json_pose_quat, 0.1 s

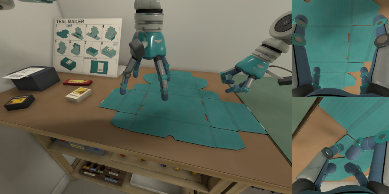R 586 -204 41, 1 36 -93, 1 93 36, 6, tips 0 0 123, 19 0 91, 0 20 91, -19 0 91. L 434 75 113, 0 1 -100, -70 71 1, 126, tips 0 73 123, 73 0 123, 0 -73 123, -73 0 123. Base. Head 13 34. Camera 163 19 258, 81 18 -56, 22 -98 0
{"right": {"position": [0.586, -0.204, 0.041], "rotation": [0.005, 0.004, 0.983, 0.182], "gripper": 0.006, "thumb": [0.000, 0.000, 0.123], "index": [0.019, 0.000, 0.091], "middle": [0.000, 0.020, 0.091], "ring": [-0.019, 0.000, 0.091]}, "left": {"position": [0.434, 0.075, 0.113], "rotation": [0.000, -0.378, 0.926, 0.004], "gripper": 0.126, "thumb": [0.000, 0.073, 0.123], "index": [0.073, 0.000, 0.123], "middle": [0.000, -0.073, 0.123], "ring": [-0.073, 0.000, 0.123]}, "base": [0.000, 0.000, 0.000], "head": [0.220, 0.599]}

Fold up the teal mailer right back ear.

{"right": {"index": [0.020, 0.000, 0.091], "middle": [0.000, 0.019, 0.092], "ring": [-0.020, 0.000, 0.091]}, "left": {"position": [0.457, 0.055, 0.094], "gripper": 0.117, "thumb": [0.000, 0.065, 0.125], "index": [0.067, 0.000, 0.125], "middle": [0.000, -0.067, 0.125], "ring": [-0.067, 0.000, 0.125]}}
